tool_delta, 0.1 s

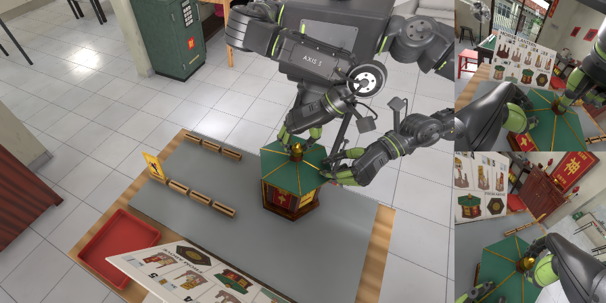R 136 507 424, -3 100 0, -100 -3 7, 20, tips 8 28 124, 25 63 125, 6 63 125, -10 43 56, -22 42 51. L 205 544 390, -78 53 34, 40 0 92, 8, tips 15 -30 124, 15 -63 125, 6 -44 74, -10 -40 66, -21 -39 60. Base. Camera 732, -6 76 64, 100 8 0

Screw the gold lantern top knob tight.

R501500499500500500509t502494500i500507500m500508500r500500501l500500501 L499501502499500500499t500500500i499502500m500500500r500500500l500500499 B500500500
